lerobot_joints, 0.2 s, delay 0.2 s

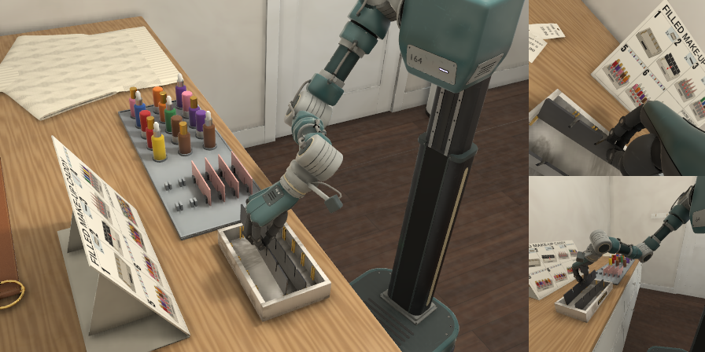R joints 37 7 -49 89 -7 -95 55, 586 7 100, 2 -14 -99, 97 -24 5, 0, tips 15 40 124, 24 54 125, 7 54 125, -10 43 56, -22 42 51. Torso joints 819. Base. Camera 1141 661 913, -52 -61 -60, -77 64 2
{"j1.pos": 36.8, "j2.pos": 6.6, "j3.pos": -48.8, "j4.pos": 89.2, "j5.pos": -6.8, "j6.pos": -94.5, "j7.pos": 55.2, "grip.pos": 0, "thumb_x.pos": 15.2, "thumb_y.pos": 40.1, "thumb_z.pos": 124.0, "index_x.pos": 23.9, "index_y.pos": 53.9, "index_z.pos": 125.2, "middle_x.pos": 6.7, "middle_y.pos": 54.1, "middle_z.pos": 125.4, "ring_x.pos": -10.1, "ring_y.pos": 43.2, "ring_z.pos": 55.8, "little_x.pos": -21.9, "little_y.pos": 41.9, "little_z.pos": 51.0, "t1.pos": 819.1, "forward.pos": 0.0, "left.pos": 0.0, "turn_left.pos": 0.0}

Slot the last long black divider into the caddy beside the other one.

{"j1.pos": 36.5, "j2.pos": 6.5, "j3.pos": -48.8, "j4.pos": 88.9, "j5.pos": -6.9, "j6.pos": -93.9, "j7.pos": 55.5, "grip.pos": 0, "thumb_x.pos": 16.0, "thumb_y.pos": 49.6, "thumb_z.pos": 120.9, "index_x.pos": 22.8, "index_y.pos": 49.4, "index_z.pos": 123.6, "middle_x.pos": 6.0, "middle_y.pos": 50.3, "middle_z.pos": 123.2, "ring_x.pos": -10.4, "ring_y.pos": 42.6, "ring_z.pos": 55.9, "little_x.pos": -21.4, "little_y.pos": 41.5, "little_z.pos": 51.4, "t1.pos": 819.1, "forward.pos": -0.1, "left.pos": -0.1, "turn_left.pos": 0.0}
